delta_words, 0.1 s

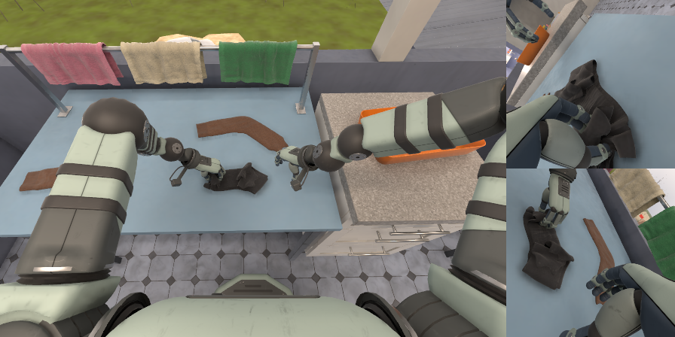R 101 552 345, 0 100 0, -57 0 82, 60, tips 13 3 105, 18 75 106, 3 75 106, -10 76 102. L -139 664 380, 1 100 1, -99 1 -13, 15, tips 13 -24 104, 18 -52 105, 4 -52 105, -11 -42 102. Base. Head 0 57. Camera 1478, 0 84 54, 100 0 0

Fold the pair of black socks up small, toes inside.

R right 0 open 1t500500500i500500500m500500500r500500500 L right 1 down 3 near 1 tipaway 0 close 15t500496500i500504500m500504500r500502500 B500500500
